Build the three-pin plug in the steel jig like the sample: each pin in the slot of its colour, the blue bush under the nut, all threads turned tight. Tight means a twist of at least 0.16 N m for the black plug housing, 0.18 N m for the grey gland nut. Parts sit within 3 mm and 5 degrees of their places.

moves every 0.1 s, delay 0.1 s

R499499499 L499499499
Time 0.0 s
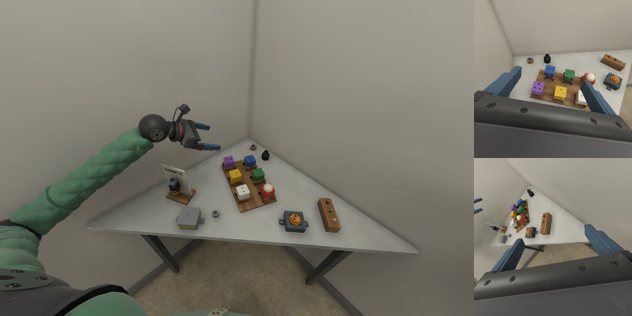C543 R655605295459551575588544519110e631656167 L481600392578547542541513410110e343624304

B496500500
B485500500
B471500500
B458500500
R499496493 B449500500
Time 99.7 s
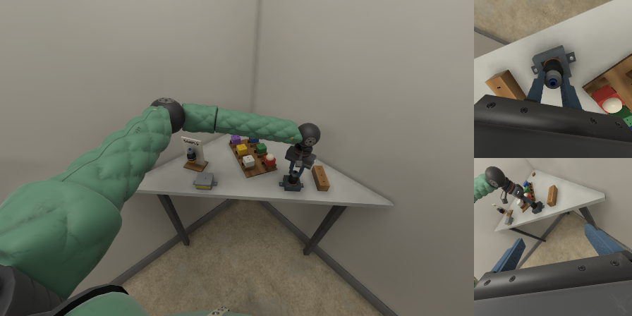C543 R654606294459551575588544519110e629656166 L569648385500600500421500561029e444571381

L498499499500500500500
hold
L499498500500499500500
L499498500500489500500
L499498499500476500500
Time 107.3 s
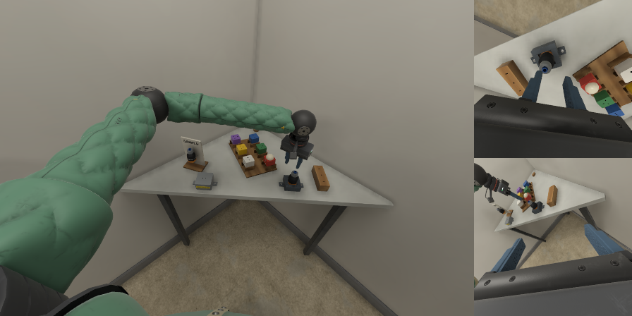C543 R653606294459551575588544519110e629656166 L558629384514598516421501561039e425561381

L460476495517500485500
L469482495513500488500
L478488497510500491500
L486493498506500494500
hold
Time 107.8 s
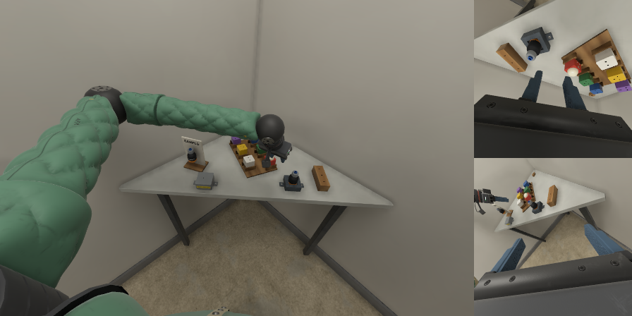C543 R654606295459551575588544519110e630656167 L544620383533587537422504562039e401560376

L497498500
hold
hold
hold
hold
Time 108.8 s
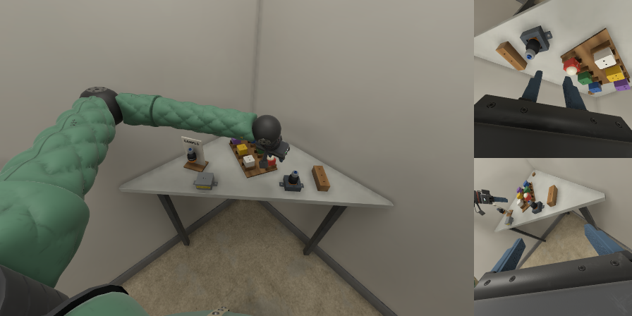C543 R654606295459551575588544519110e629656166 L544620383533587537422504562039e400560376

hold
hold
hold
hold
hold
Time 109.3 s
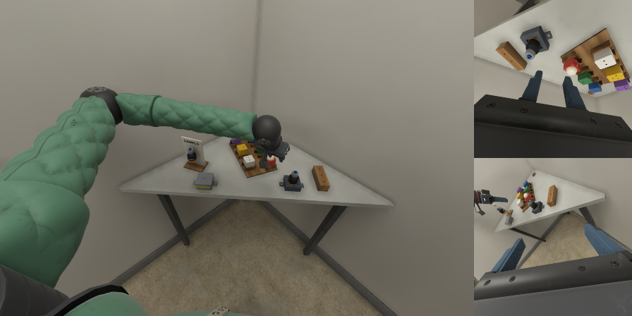C543 R654606295459551575588544519110e629656166 L544620383533587537422504562039e400560376

done
